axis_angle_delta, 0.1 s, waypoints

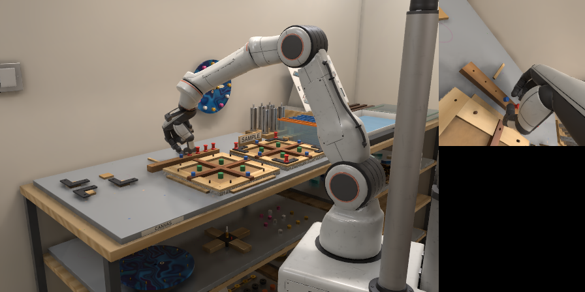R 707 -204 898, -11 -28 -95, 96 -29 -2, 10, tips 24 45 154, 25 89 156, 9 62 105, -14 58 93, -30 56 85. Base. Camera -116 979 1312, 48 -84 -26, -87 -49 -1

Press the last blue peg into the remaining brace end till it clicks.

position: 0.6 0.2 -1.0; rotation: 0.19 -0.98 0.00 1.4; gripper: 0.9; thumb: 0.0 0.0 0.0; index: 0.0 0.1 0.0; middle: -0.1 0.0 0.0; ring: 0.0 0.0 0.1; little: 0.1 0.0 0.0
base: 0.0 0.0 0.0
